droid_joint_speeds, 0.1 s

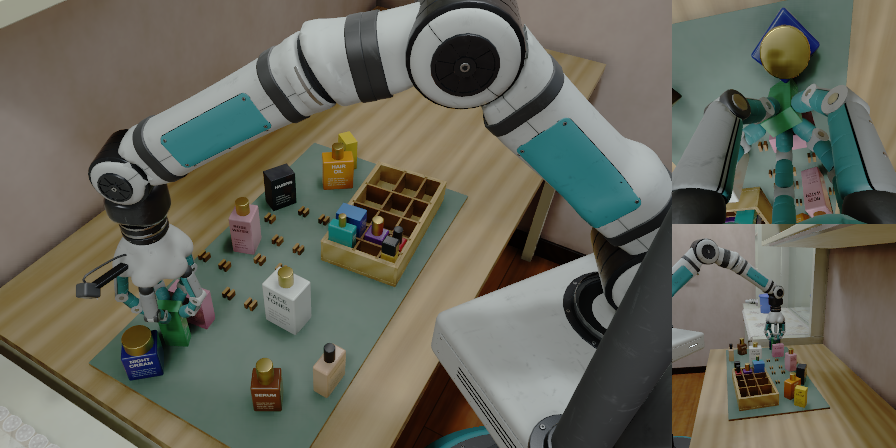R joints -58 39 84 0 57 85, 391 520 859, 0 0 -100, 88 -47 0, 20, tips 0 -20 147, 24 -8 147, 10 14 147, -10 14 147, -26 -8 146. Torso joints 581. Base. Camera -215 538 1545, 66 -31 -69, -42 -91 1

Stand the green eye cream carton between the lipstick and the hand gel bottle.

[0.00, 0.00, 0.00, 0.00, 0.00, 0.00, 1.00, 0.000, 0.091, -0.073, -0.117, 0.033, -0.104, -0.058, -0.091, -0.103, 0.068, -0.091, -0.104, 0.116, 0.042, -0.103, 0.000, 0.000, 0.000, 0.00]
